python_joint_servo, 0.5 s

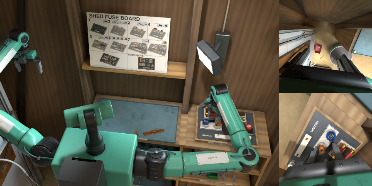R joints 75 79 -64 101 -90 102 68, 508 -527 92, 0 0 -100, 72 69 0, 44. L joints 152 62 -126 90 116 -111 23, 499 477 342, 0 0 -100, 0 -100 0, 110. Torso joints 499. Base. Camera -673 -312 1387, 71 12 -69, 15 -99 -2
right.servo_j([1.311, 1.383, -1.109, 1.766, -1.577, 1.782, 1.182])
right.gripper.move(0.044)
left.servo_j([2.649, 1.088, -2.194, 1.564, 2.023, -1.938, 0.410])
left.gripper.move(0.110)
torso.move(0.499)
base.move(0.000, 0.000, 0.000)

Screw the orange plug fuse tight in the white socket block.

right.servo_j([1.304, 1.395, -1.105, 1.752, -1.585, 1.776, 0.986])
right.gripper.move(0.046)
